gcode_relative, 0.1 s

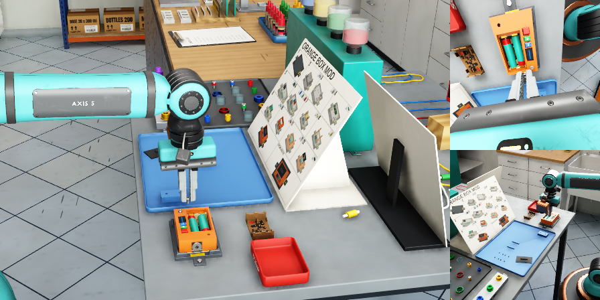R 424 64 81, 0 1 -100, -100 -8 0, 8. Camera 354 -1066 756, 11 89 -45, 99 -12 1

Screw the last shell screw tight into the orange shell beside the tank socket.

G91 G1 X2.8 Y-8.9 Z0.0 A0.0 B0.0 C7.0 S0.4
